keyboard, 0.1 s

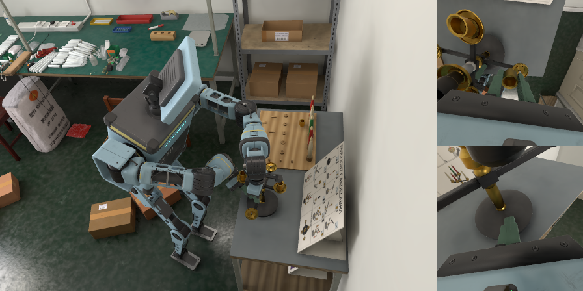R -19 1413 954, 58 54 -61, -73 0 -69, 0. L 12 1234 829, 0 100 1, -37 1 -93, 29. Base. Camera 1445, -9 73 67, 99 12 0

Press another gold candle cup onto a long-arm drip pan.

L> a10 f10 s7 x14
